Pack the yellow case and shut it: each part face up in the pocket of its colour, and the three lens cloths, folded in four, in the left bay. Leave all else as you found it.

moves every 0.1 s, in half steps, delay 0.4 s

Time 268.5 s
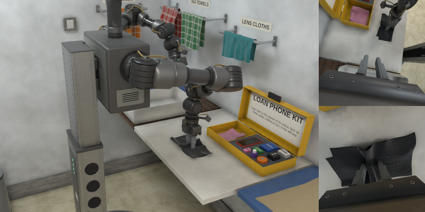C523 R538717631500600500546500411035e572615592 L527658704523586455411500455022e457576761

R500504500502500501492
R500504500500502500492
R500504500500500500494
R501504498500500500494
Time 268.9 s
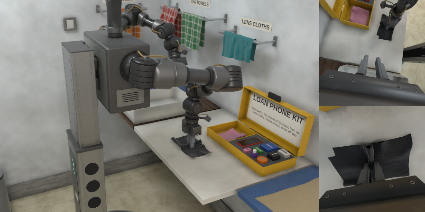C523 R538717631500600500546500411015e572615592 L527658704523586455411500455022e457576761

R501504498500500500495
R501504498500500500495
R501504498500500500495
hold
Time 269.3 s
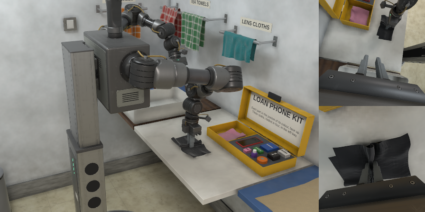C523 R538717631500600501546501411010e572615592 L527658704523586455411500455022e457576761

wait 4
R501502498
R501490498
R501476498e503478502
R501460498e504462505
R499448497500498500500
R501440498500496500500
R501440498499494502500
